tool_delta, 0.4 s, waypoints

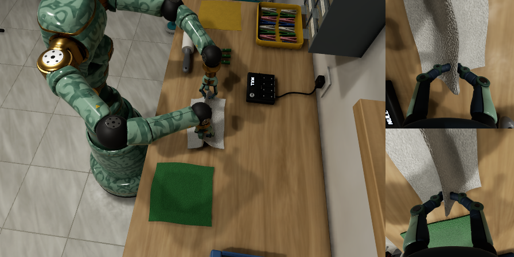R 47 868 457, 13 99 10, 95 -10 -28, 3, tips 0 -11 96, 0 3 94. L 61 869 618, -3 95 -31, -95 7 29, 3, tips 0 11 96, 0 -2 93. Camera 920, 0 87 49, 100 0 0

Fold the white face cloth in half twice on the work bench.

R507509449471502482497t500514494i500486493 L514493450526486491497t500488495i500515492
